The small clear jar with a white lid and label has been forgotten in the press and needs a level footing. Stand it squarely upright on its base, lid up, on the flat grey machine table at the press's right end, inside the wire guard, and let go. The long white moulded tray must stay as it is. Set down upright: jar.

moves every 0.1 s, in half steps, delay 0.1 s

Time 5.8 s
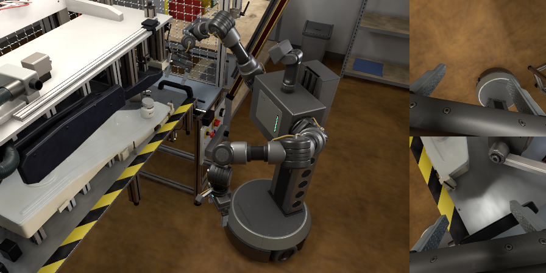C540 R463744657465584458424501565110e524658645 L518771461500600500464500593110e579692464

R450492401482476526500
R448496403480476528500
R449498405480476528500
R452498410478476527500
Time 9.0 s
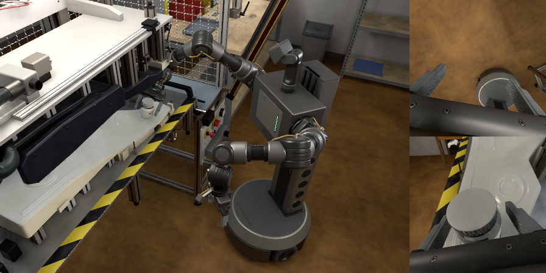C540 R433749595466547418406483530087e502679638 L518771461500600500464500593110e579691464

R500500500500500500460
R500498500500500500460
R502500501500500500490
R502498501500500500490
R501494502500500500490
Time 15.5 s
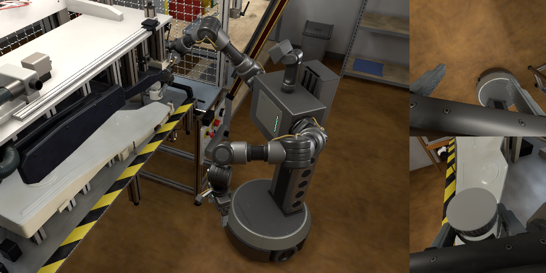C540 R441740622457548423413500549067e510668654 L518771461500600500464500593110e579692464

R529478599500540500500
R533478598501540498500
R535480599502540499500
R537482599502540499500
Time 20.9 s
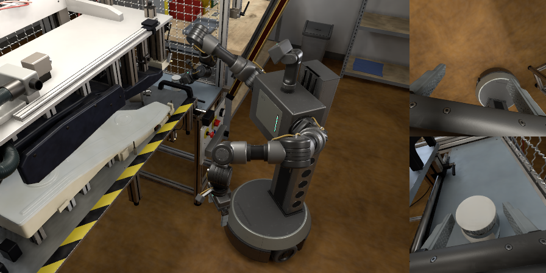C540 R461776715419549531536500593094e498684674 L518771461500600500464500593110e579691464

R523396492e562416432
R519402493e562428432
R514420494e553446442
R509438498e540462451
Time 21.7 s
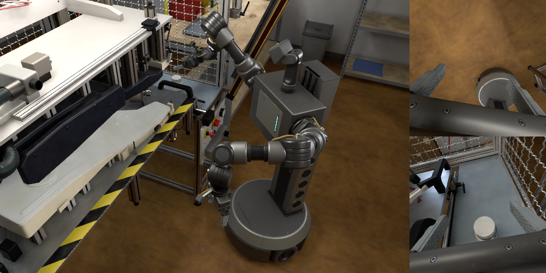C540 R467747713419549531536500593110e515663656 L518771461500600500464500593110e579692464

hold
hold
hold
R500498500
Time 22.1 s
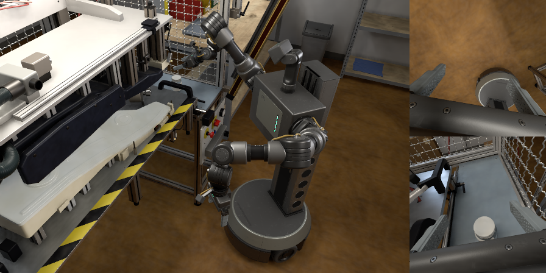C540 R467748713419549531536500593110e515663656 L518771461500600500464500593110e579691464

hold
hold
R500500500
hold
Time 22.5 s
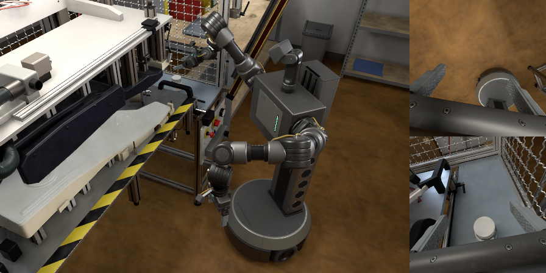C540 R467747713419549531536500593110e515663656 L518771461500600500464500593110e579691464

hold
hold
hold
hold
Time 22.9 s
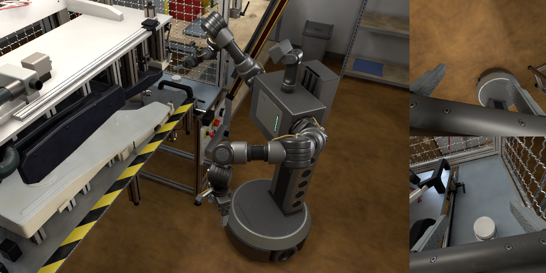C540 R467747713419549531536500593110e515663656 L518771461500600500464500593110e579692464

done
